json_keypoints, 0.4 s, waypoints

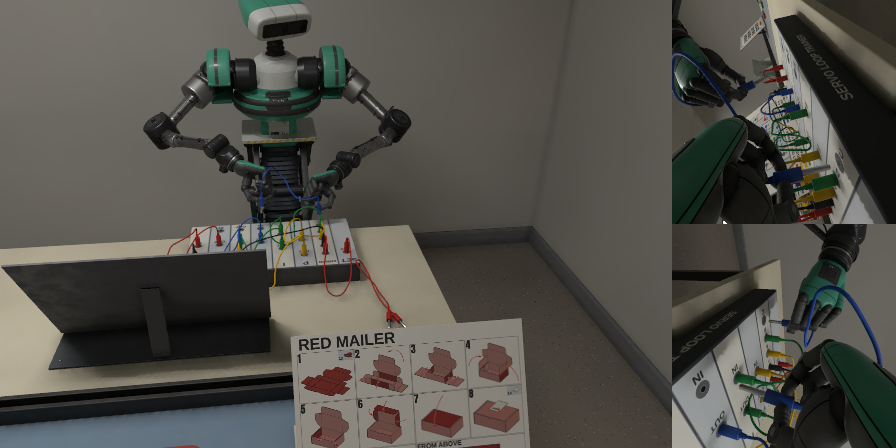R 610 -78 151, 74 13 -66, -16 99 2, 2, tips 18 34 106, 18 56 108, 6 45 63, -10 43 56, -22 42 51. L 614 88 118, 89 -5 -45, 1 100 -10, 3, tips 16 -33 107, 19 -57 107, 6 -45 63, -10 -43 56, -22 -42 51. Base. Camera 2176 -72 924, -87 12 -48, 13 99 0
{"right": {"points": [521.4, -93.3, 230.6, 611.8, -88.5, 151.1, 608.3, -67.1, 151.4], "thumb": [18.0, 34.0, 106.1], "index": [18.5, 56.4, 108.2], "middle": [6.5, 45.0, 62.8], "ring": [-10.1, 43.2, 55.8], "little": [-22.0, 41.7, 51.0]}, "left": {"points": [507.2, 93.8, 171.2, 614.5, 99.1, 116.5, 614.4, 76.7, 118.7], "thumb": [16.1, -33.4, 106.9], "index": [18.5, -57.0, 107.4], "middle": [6.5, -44.8, 62.6], "ring": [-10.0, -43.3, 55.9], "little": [-22.0, -41.8, 50.6]}, "base": [0.0, 0.0, 0.000]}

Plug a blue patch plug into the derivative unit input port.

{"right": {"points": [521.2, -93.5, 230.9, 611.6, -87.7, 151.5, 608.4, -68.0, 151.8], "thumb": [19.0, 45.0, 99.9], "index": [21.0, 44.2, 101.3], "middle": [6.5, 45.0, 62.7], "ring": [-10.4, 42.6, 56.1], "little": [-21.3, 40.8, 51.8]}, "left": {"points": [506.1, 93.2, 161.2, 613.6, 96.9, 107.1, 613.5, 77.1, 109.2], "thumb": [17.0, -39.9, 104.0], "index": [19.4, -51.6, 105.0], "middle": [6.5, -44.3, 63.0], "ring": [-9.8, -43.5, 55.5], "little": [-21.5, -41.4, 51.1]}}
